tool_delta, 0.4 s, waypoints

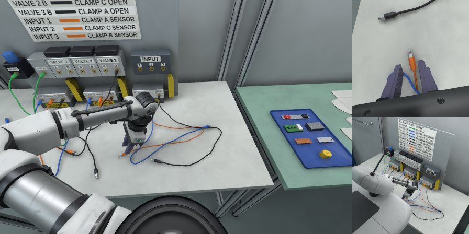R -199 556 335, -45 87 -21, -43 0 90, 29. Base. Head -4 48. Camera 604, 0 74 67, 100 0 0

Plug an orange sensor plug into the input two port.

R497502536501500499500 B500500500
